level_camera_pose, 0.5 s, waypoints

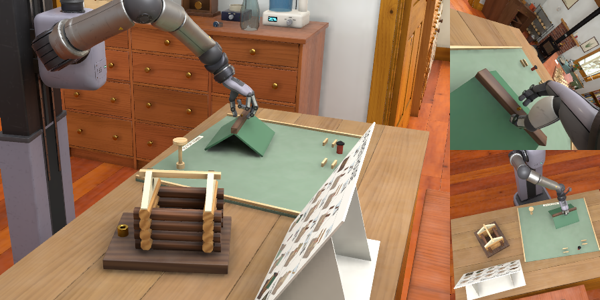R 61 547 1602, 0 100 0, 97 0 -25, 28, tips 13 19 105, 20 60 105, 5 59 105, -8 34 56. Base. Camera 643, 1 38 92, 100 -2 0
R515637651500600500597500475028t500500500i500500500m500500500r500500500 B500500500

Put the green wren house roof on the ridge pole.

R515641651500600500597500475028t499499500
